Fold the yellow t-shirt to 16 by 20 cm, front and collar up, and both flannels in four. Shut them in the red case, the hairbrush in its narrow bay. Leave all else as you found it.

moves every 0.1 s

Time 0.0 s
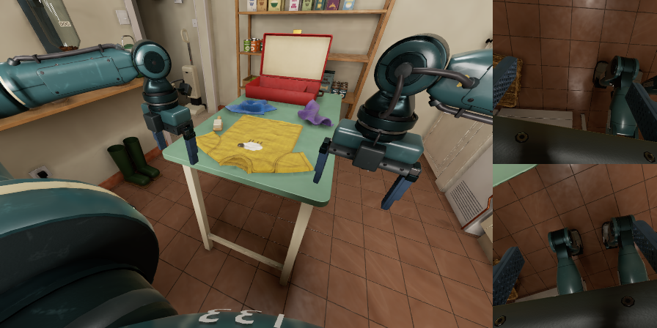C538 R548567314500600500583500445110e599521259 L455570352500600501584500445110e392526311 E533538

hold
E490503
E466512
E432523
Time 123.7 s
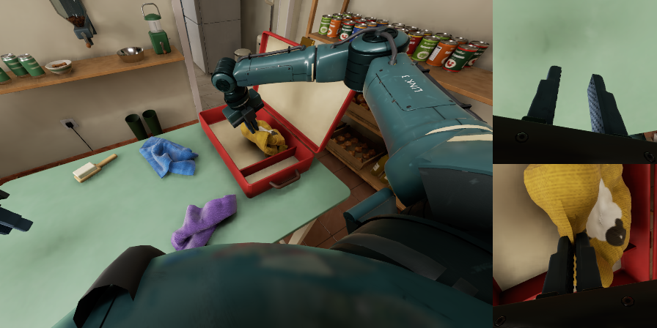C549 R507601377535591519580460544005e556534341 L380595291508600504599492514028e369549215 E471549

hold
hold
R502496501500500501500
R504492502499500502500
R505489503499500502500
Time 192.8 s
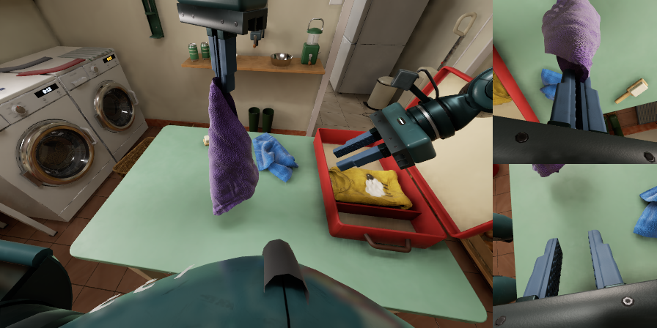C546 R545569318429570510514500599028e629539254 L491534326500600501423500564003e421501309 E509546

R500502499500499502500 L502500494500507500500
R499502498500498502500 L503500494499507500500
R499502498500497503500 L503500493499507500500
R500502498500498503500 L503500492500509500500
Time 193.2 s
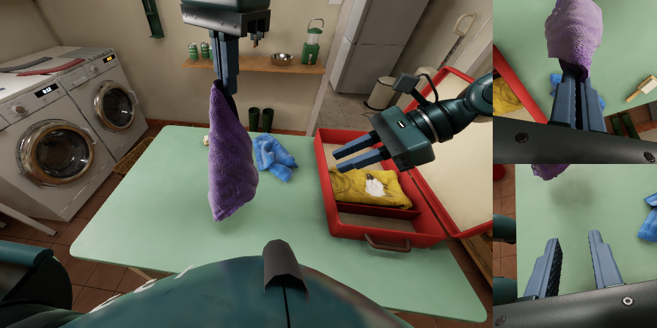C546 R545570317427568507511501599028e630540253 L492534323500600500430500571003e422501310 E509546

R500503497500498503500 L503500490500510500500e502497499
R499503496500497504500 L504500489500511501500
R499504497501496504500 L504499488500513500500
R500505497501496504500 L505500488499514500500
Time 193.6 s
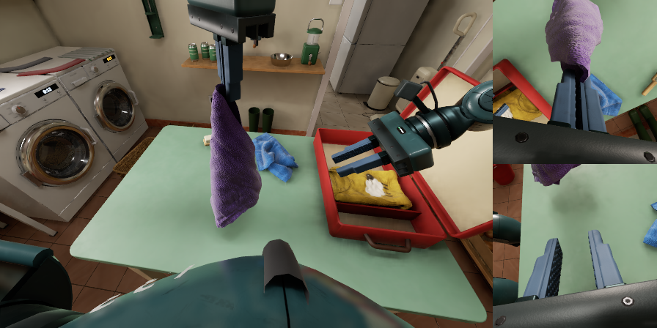C546 R545571316423564505507501600028e630542252 L493534319500600501441499581003e423501310 E509546

R500505496500496505500 L505500487499514500500
R499504495500496505500 L505500486499515500500
R499504496500496505500 L505500486500515500500
R499504496500496505500 L505500486500515500500e504498500
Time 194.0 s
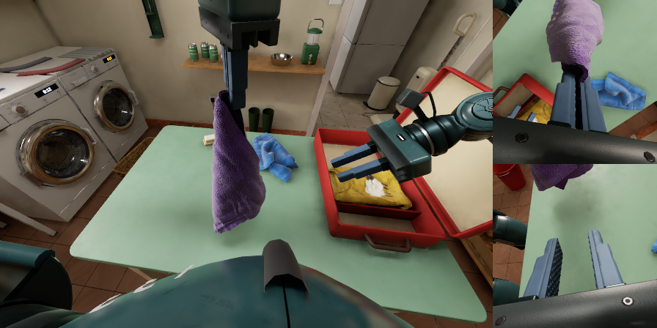C546 R544573314418557500500501600028e630544252 L496534313500600500462500593003e424502311 E509546

R500504496500496505500 L505500487500515500500e505497499
R500504496500496504500 L505500487500514500500
R500504496500496504500 L505500488499513500500
R499504496500496504500 L504499489499512500500
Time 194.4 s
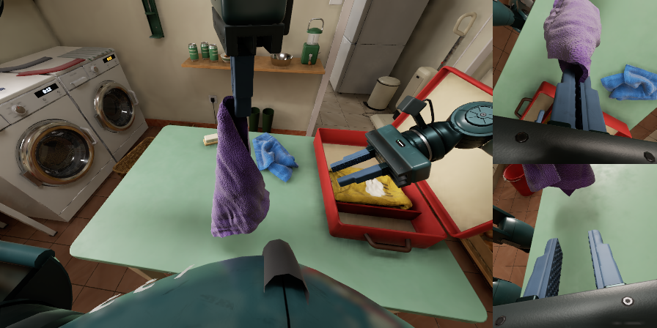C546 R544574313415552495494500600028e630546251 L498533307500600500481500598003e426501311 E509546

R500504497500497503500 L504500490500511500500
R500503497500497503500 L503500491500509500500
R500502498 L503500492500508500500
R499502498500498502500 L502500494500507500500
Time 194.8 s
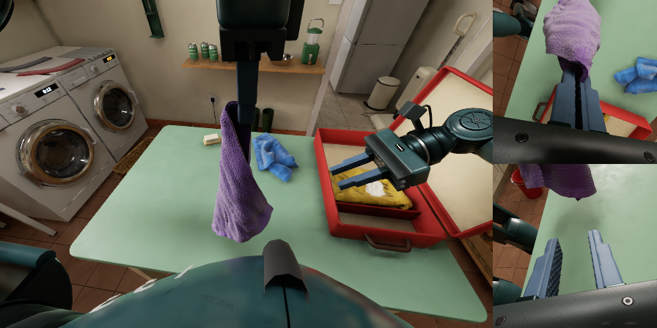C546 R544575312413549492491500600028e630547251 L499533304500600500494500600003e428501312 E509546

R499502498500498502500 L502500495500506500500
R500502498500498502500 L502500495499505500500
L501500497500504500500
L500500499
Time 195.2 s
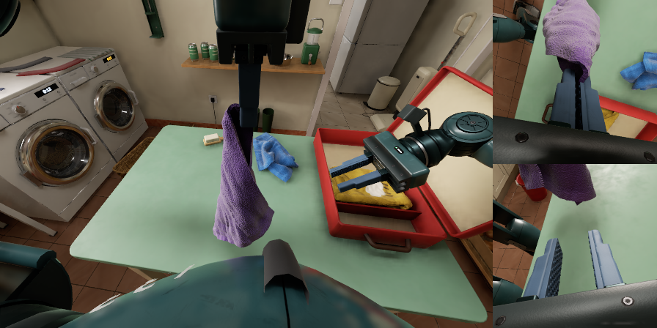C546 R544576311412547490488500599028e630548252 L500533302500600500501500600003e429502312 E509546

hold
hold
hold
hold
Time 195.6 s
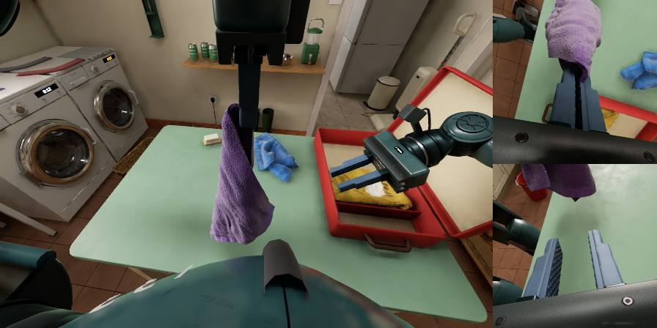C546 R544576311412547490488500599028e630548252 L500533302500600500501500600003e429502312 E509546

hold
hold
hold
hold
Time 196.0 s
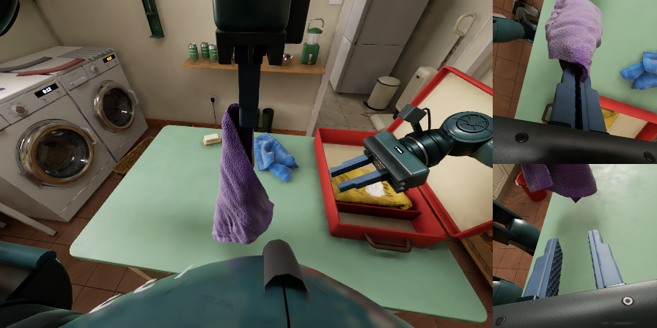C546 R544576311412547490488500599028e630548252 L500533302500600500501500600003e429502312 E509546

hold
hold
hold
hold
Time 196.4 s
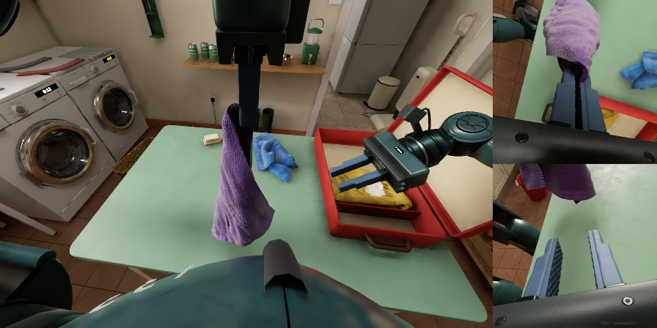C546 R544576311412547490488500599028e630548252 L500533302500600500501500600003e429502312 E509546

hold
hold
hold
hold
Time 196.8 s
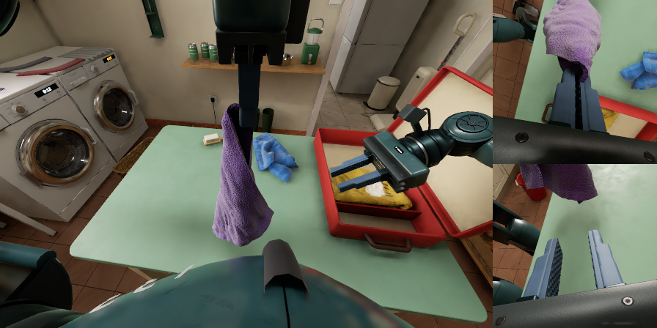C546 R544576311412547490488500599028e630548252 L500533302500600500501500600003e429502312 E509546

hold
hold
hold
hold
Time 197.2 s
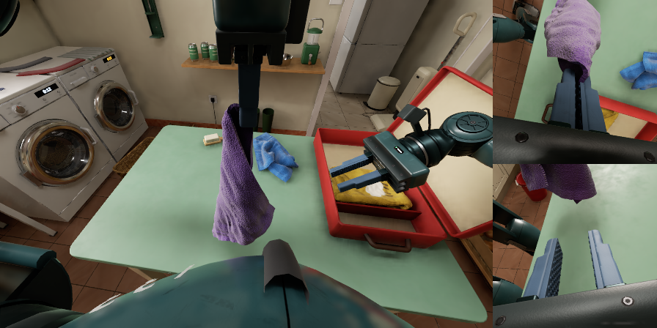C546 R544576311412547490488500599028e630548252 L500533302500600500501500600003e429502312 E509546

hold
hold
hold
hold
hold
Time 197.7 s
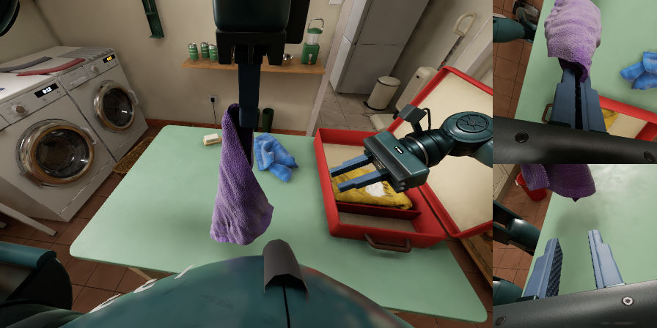C546 R544576311412547490488500599028e630548252 L500533302500600500501500600003e429502312 E509546

R498500501500497501500
R497500503500494501500
R495500504499492501500
R494499504499491501500
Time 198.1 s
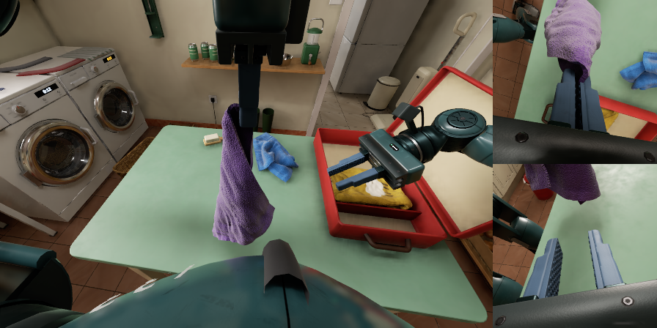C546 R543576312412546485483500599028e628549256 L500533302500600500501500600003e429502312 E509546

R492499503499489502500
R491499503499487503500e487502526
R488500502499485503500
R485499500499483503500
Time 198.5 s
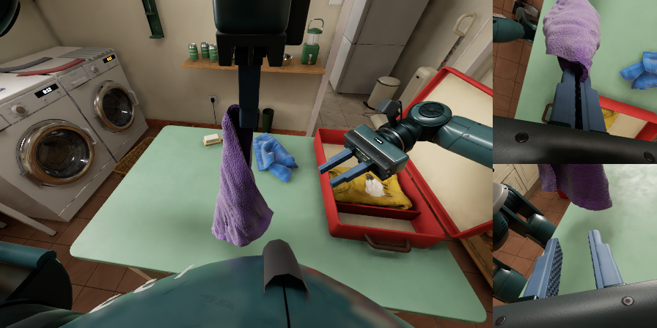C546 R539576313416542466463500593028e623551267 L500534302500600500501500600003e429502312 E509546

R482500498499483502500
R480500496499484502500
R478501494499486502500
R477502491498487502500
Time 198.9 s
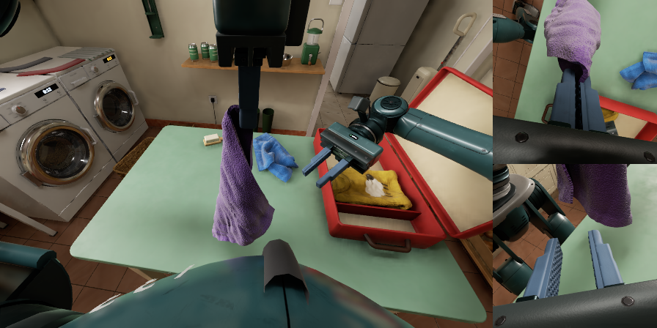C546 R531576312425539447442500582028e614554278 L500534302500600500501500600003e429502312 E509546

R476502489498487502500e480503520
R477502489499489502500
R480501489499491501500
R483502490499492501500
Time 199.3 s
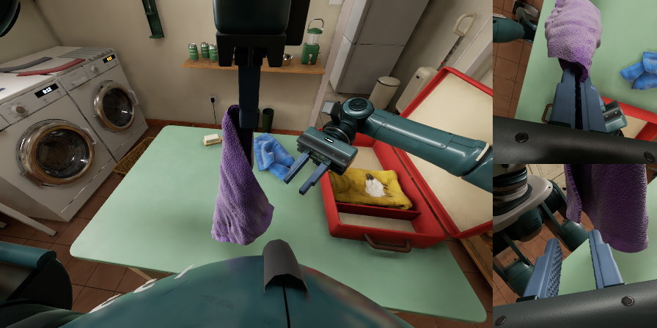C546 R523577308433536435431500572028e606555286 L500534302500600500501500600003e429502312 E509546

R485502491499493501500
R487501493500495501500
R493501495500497501500
R498500498
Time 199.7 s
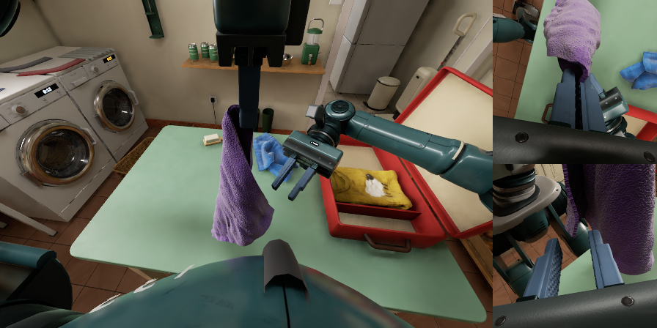C546 R517577304439534429424500565028e602557289 L500534302500600500501500600003e429502312 E509546

R500500500
hold
hold
hold
hold
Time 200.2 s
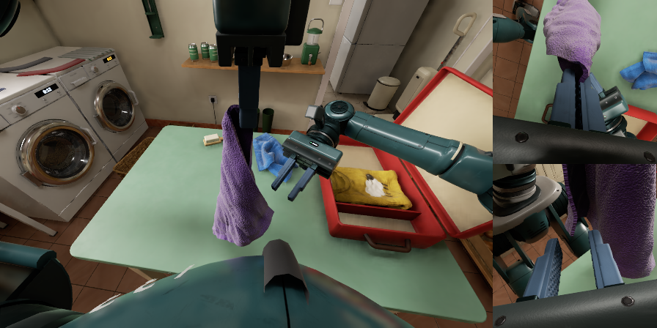C546 R517577304439534429424500565028e602557289 L500534302500600500501500600003e429502312 E509546

R498501498
R496502495
R494503492
R493504489e502499499
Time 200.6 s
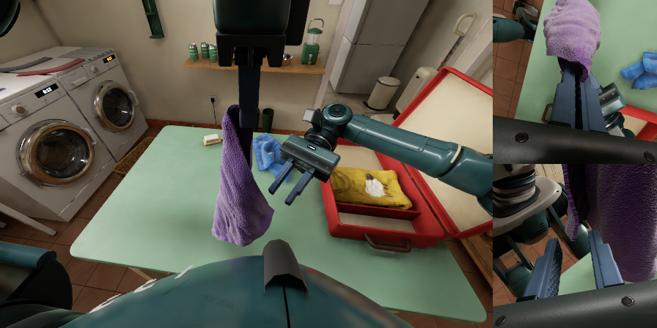C546 R515578302439534428424500565028e602558289 L500534302500600500501500600003e429502312 E509546

R491505488500500499500
R490505487
R490505487
R492505489
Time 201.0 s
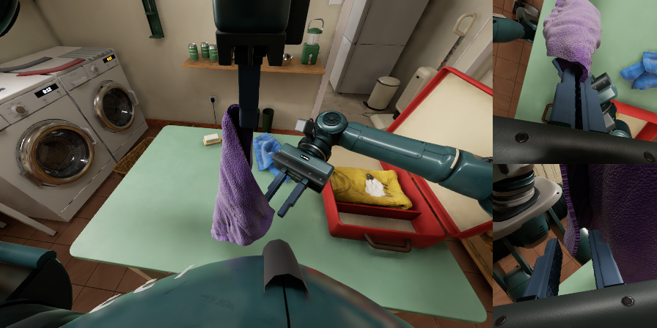C546 R511580297439535428424500565028e602558288 L500534302500600500501500600003e429502312 E509546

R494504491
R495503493
hold
hold
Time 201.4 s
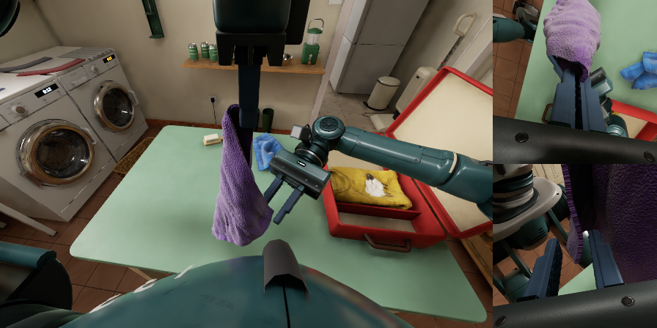C546 R509581294439535429424500565028e602559288 L500534302500600500501500600003e429502312 E509546

hold
R500500500500500500493
hold
hold
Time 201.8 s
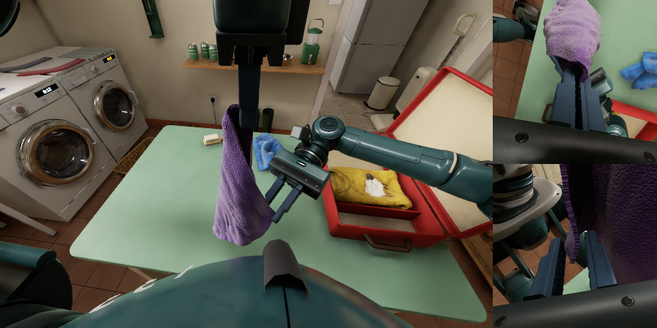C546 R509581294439535429424500565021e602559288 L500534302500600500501500600003e429502312 E509546

hold
R500500500500500500493
hold
hold
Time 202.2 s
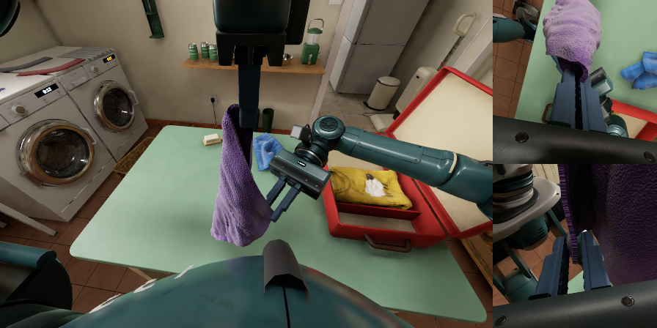C546 R509581294439535429424500565014e602559288 L500534302500600500501500600003e429502312 E509546

hold
R500500500500500500493
R500500500500500500493
R500500500500500500503
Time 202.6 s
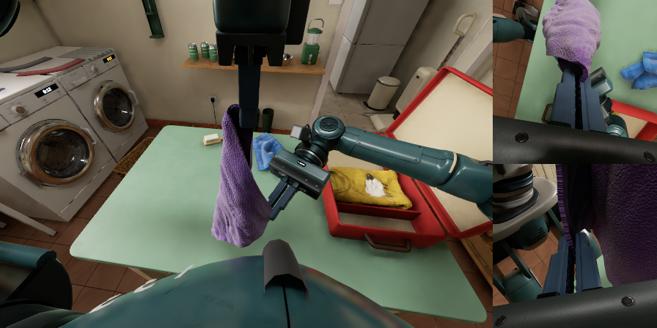C546 R509581294439535429424500565006e602559288 L500534302500600500501500600003e429502312 E509546

hold
R500500500500500500495
hold
hold
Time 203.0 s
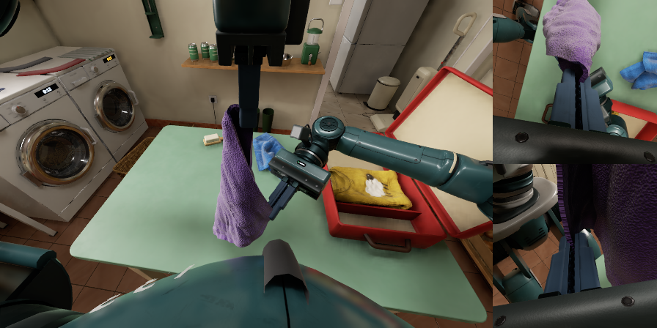C546 R509581294439535429424500565002e602559288 L500534302500600500501500600003e429502312 E509546

hold
hold
hold
hold
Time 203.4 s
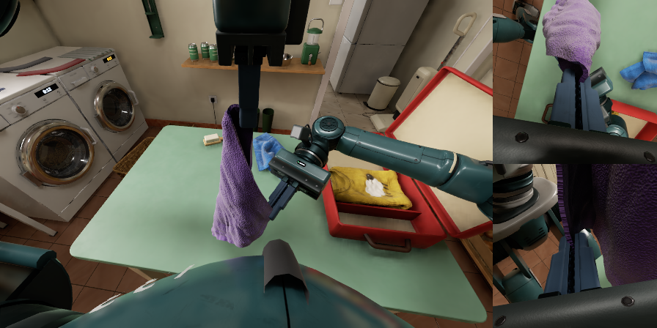C546 R509581294439535429424500565002e602559288 L500534302500600500501500600003e429502312 E509546

hold
hold
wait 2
R501500500500501500500 L500500500500497500500
R501499500501502499500 L499500500500495500500
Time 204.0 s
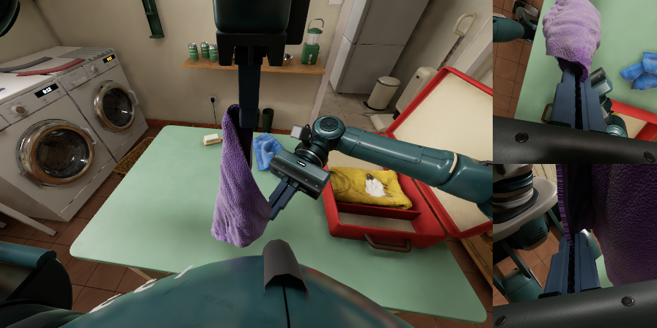C546 R509581294439535429424500565002e603559288 L500534302500600500499500600003e429502312 E509546

R502499500501502499500 L499500500500494500500e498496497
R502499500501502498500 L499500501500493500500
R501500501501502498500 L499500501500493500500
R501500501502502499500 L499500501500493500500
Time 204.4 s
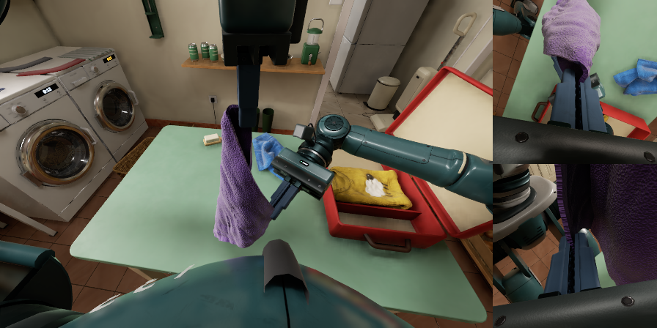C546 R510581294438537431426501567002e604558287 L499534303500600500489500599003e428501311 E509546

R502500501502503499500 L498501500500492500500
R502499500501503498500 L498501500500492500500
R502499500501503498500 L499501501500491500500
R502499501501503498500 L499500501500491500500
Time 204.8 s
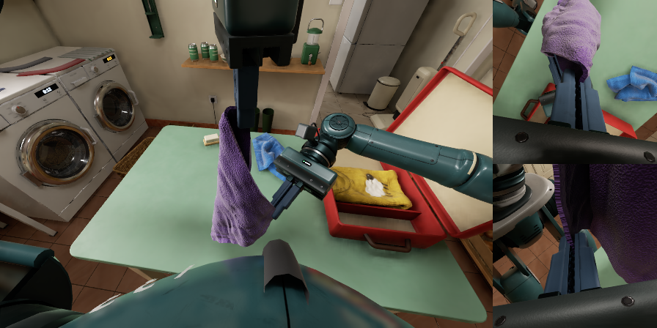C546 R510581294436540435429501570002e606557286 L499534303500600500478500597003e427500311 E509546

R503499501502503498500 L498500501500490500500e497495496
R503499501502503498500 L498501501500489500500
R502499501502504498500 L498501501500489500500
R502498501502504498500 L498501501500489500500
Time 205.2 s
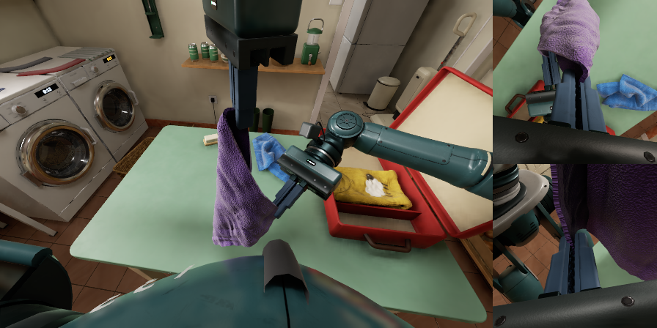C546 R512580295434544439432501574002e608555284 L498534303500600500463500593003e426499309 E509546

R503498501502504498500 L497502501500488500500
R503498501502504498500 L497502502500487500500
R503498501502504497500 L497502502500486500500
R503497502502505497500e506490496 L497502502500486500500e495495495
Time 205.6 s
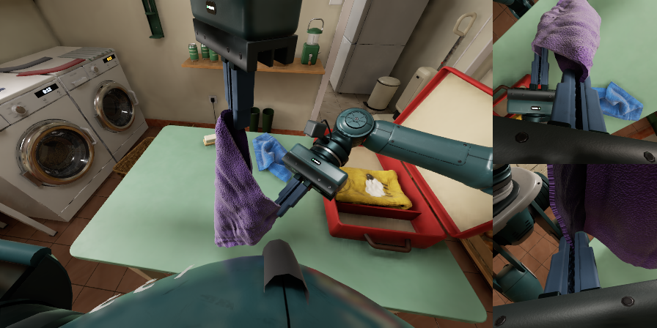C546 R513580295433547443436501577002e611553282 L497535304500600500449500586003e424499309 E509546

R503497501502505497500 L497502501500485500500
R504497501503505497500 L497502501500485500500
R504497502503505497500 L497503502500484500500
R503497503503505497500 L496503502500483500500
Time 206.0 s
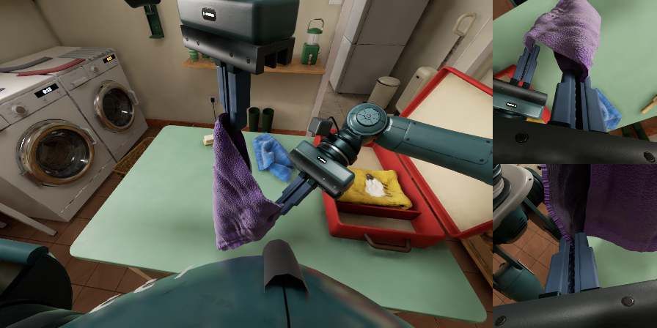C546 R514579295431552450442501581002e614550280 L496536304500600500432500573003e422497307 E509546

R503497502503505497500 L496503502500483500500
R504497501503506497500 L496503502500483500500e494495494
R505496502503506495500 L496503502500482500500
R505496502503506493500 L495504502500481500500
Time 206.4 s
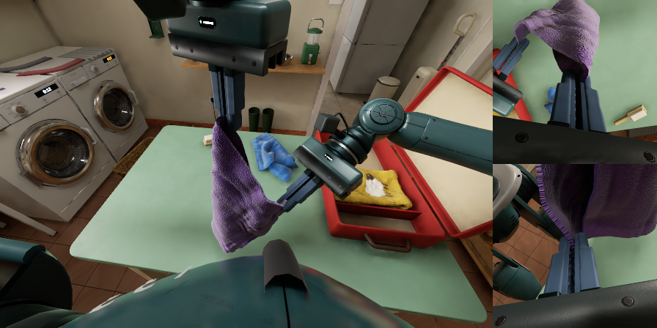C546 R516577296430558458448500586002e616546277 L494538305500600499416500554003e420496305 E509546

R504495503503507492500 L494505503500481500500
R505495503503507492500 L494505503501481500500
R506494503503507492500 L495506503501481500500e494496495
R506494503503507492500 L495507503500481500500e494496495
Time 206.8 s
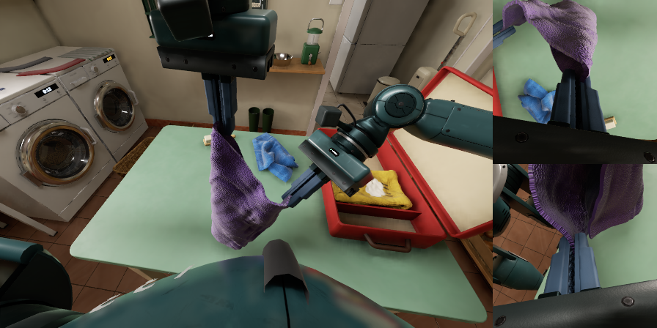C546 R518575297434568467457501590002e618541275 L492540306500600500404500528003e417495304 E509546

R505494503503507492500 L494507503500480500500e494498495
R505494503502506493500 L494506503500481500500e494499496
R503496502501504496500 L497504501500488500500
R501498501
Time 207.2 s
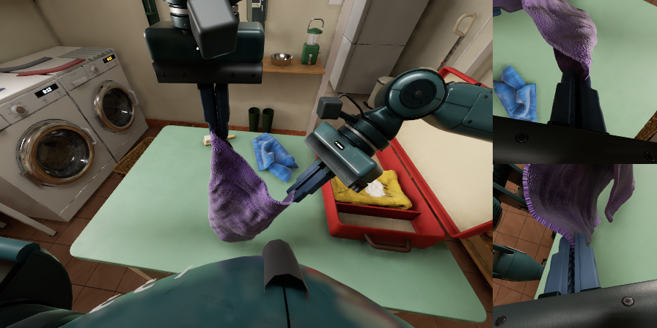C546 R520573299439576476466502594002e619536274 L489543308500600500400500500003e415495302 E509546

L500500500
hold
hold
hold
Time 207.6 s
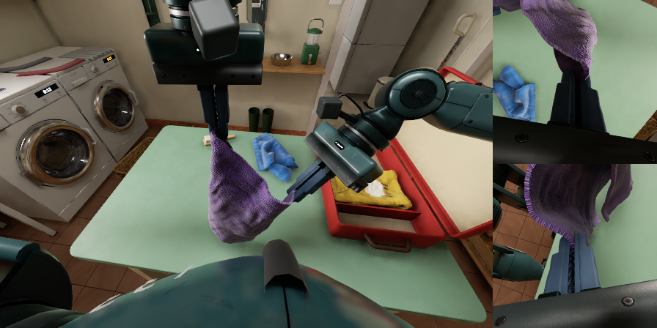C546 R520573299439576476466502594002e619536274 L489543308500600500400500500003e415495302 E509546

R502497502502503496500 L498503501500492500500
R504494503503506493500 L495507503500484500500
R504493503503507492500 L493508503500480500500
R504494503503507492500 L494507503500480500500e494498494
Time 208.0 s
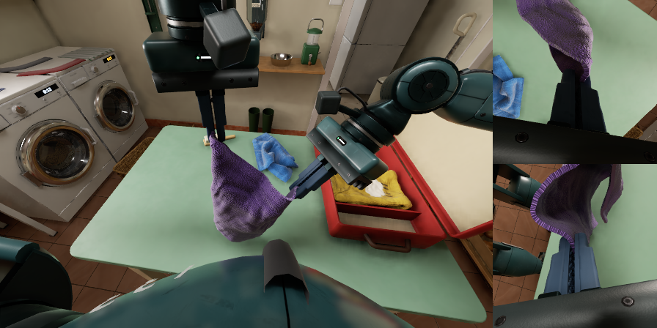C546 R521571300444581483472501596002e618532274 L488545308501600500402500482003e413495302 E509546

R503493504503506492500e497483500 L494507503500481500500e495497494
R503493504503506492500 L494507502500482500500e495498495
R502494503501506492500 L494507502500482500500
R502495502500506492500 L495506503501482500500
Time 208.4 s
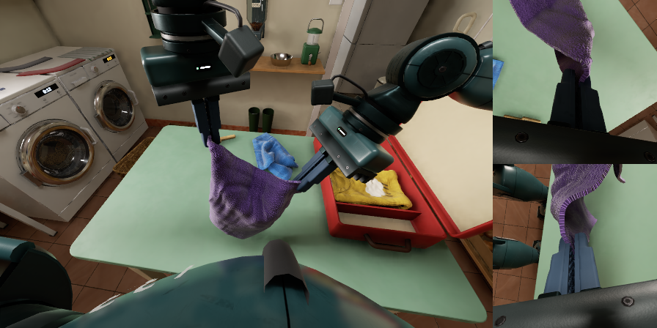C546 R523568301453588491481500598002e616525275 L485548310501600500410500456003e411494299 E509546

R502494503500506491500 L495506503500483500500
R502494503500506491500 L495506502500483500500
R501495503501506492500 L495506502500484500500
R502495503501506492500 L495506502500484500500e497497495
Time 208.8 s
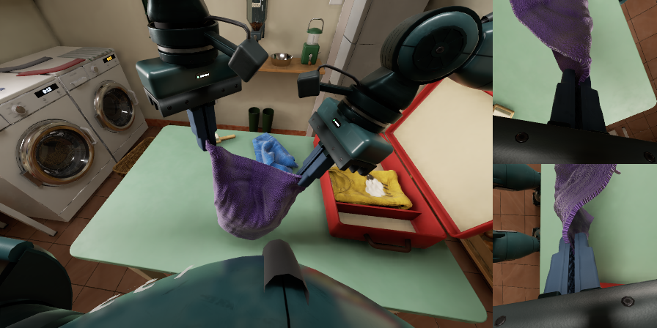C546 R523566302464593495490502599002e613520277 L483550311501600500424500435003e409494298 E509546

R502495502500505492500 L495506502500485500500
R502495502500505493500 L495505502500486500500
R501495502500505493500 L496505502500486500500
R501495502500504493500 L496505501500487500500
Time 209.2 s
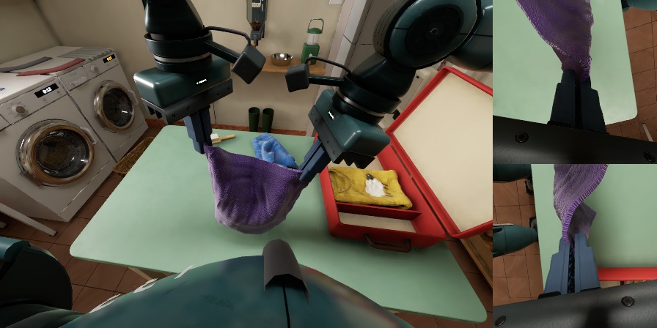C546 R524564303474596497497502600002e609514279 L481553311501600500439500420003e408494297 E509546

R501496502500504494500 L496505501500488500500
R501496502500504494500 L496504502500488500500
R502496502500504494500 L497504502500489500500
R501496502500504495500 L497504501500489500500e499496496
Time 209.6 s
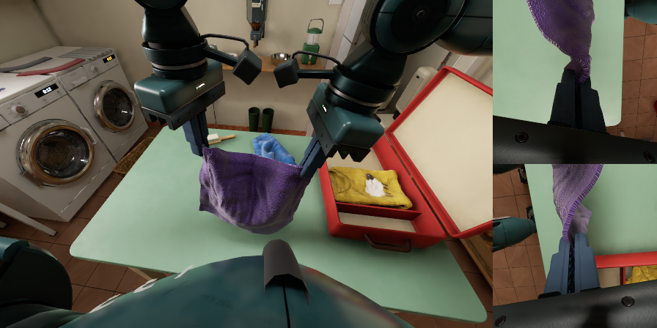C546 R525562304483599499503502600002e605510281 L480555312501600500454500411003e406494296 E509546

R501497502500504495500 L497504501500490501500
R501497501500503495500 L497503501501491501500
R501497501500503495500 L497503501501491500500
R500497501500503496500e493491500 L497503501500491499500
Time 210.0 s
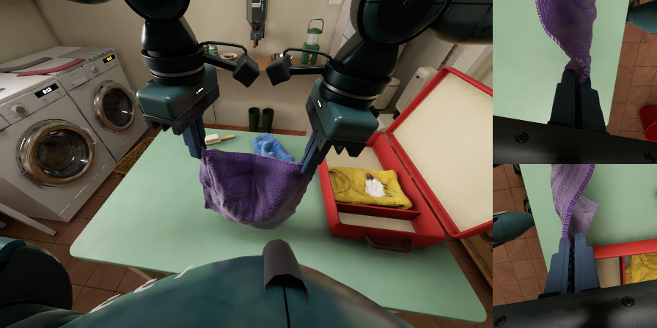C546 R525561305489599499507501600002e602508282 L479556313500600500465500406003e406493295 E509546

R500497502500503496500 L497503501500492500500
R500497502500503496500 L497503501500493500500
R501498501500502496500 L498503501500493500500
R500498501500502497500 L498503501500493500500
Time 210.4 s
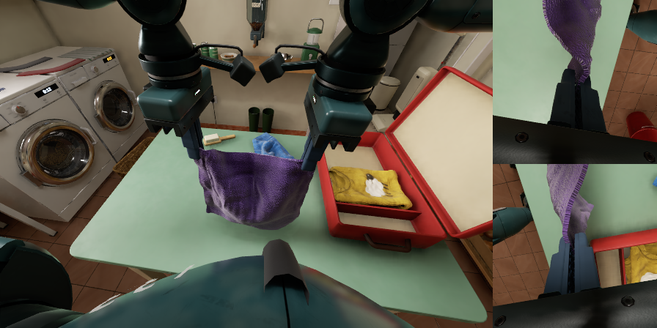C546 R525559305496600500512501599002e599504282 L477558313501600500477500403003e405493295 E509546

R500497501501503497500 L498502501500493500500
R501497501500503497500 L498502501500493500500
hold
R500500501500500499500
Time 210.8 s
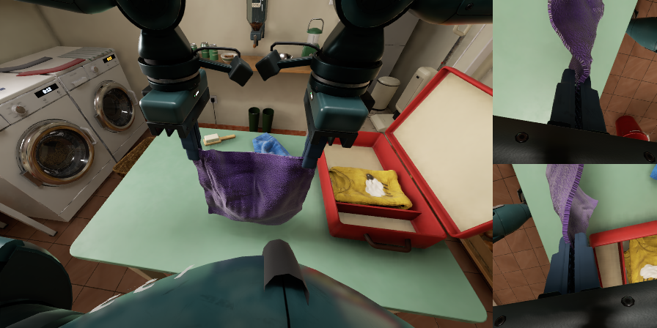C546 R526558306500600500515500599002e597503283 L477559313501600500486500401003e405493294 E509546

hold
hold
hold
hold
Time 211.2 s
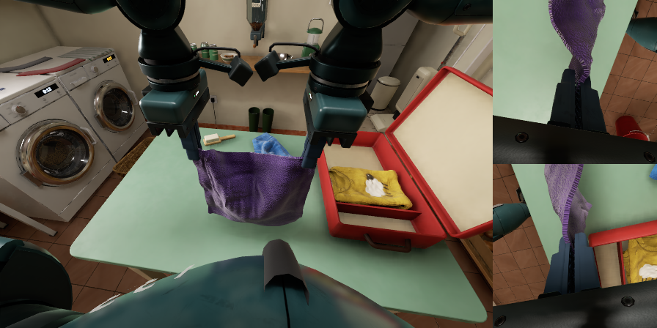C546 R526558306500600500514500599002e597503283 L477558313500600500486500401003e405493294 E509546

hold
hold
hold
hold
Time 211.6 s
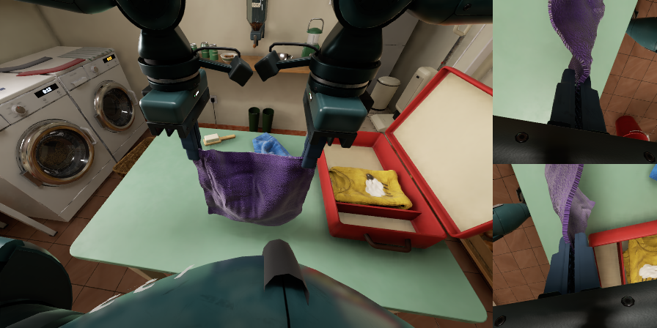C546 R526558306500600500514500599002e597503283 L477558313500600500486500401003e405493294 E509546

hold
hold
hold
hold
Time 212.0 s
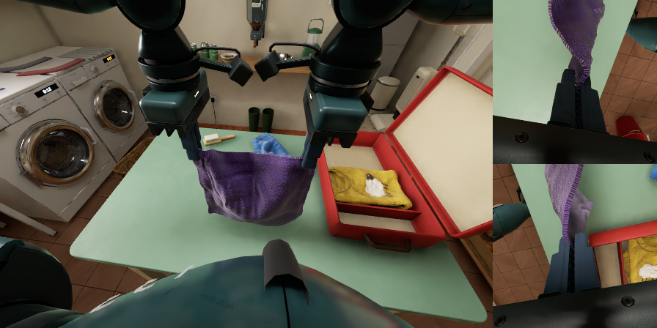C546 R526558306500600500514500599002e597503283 L477559313500600500486500401003e405493294 E509546

hold
hold
hold
R498501504 L498501504
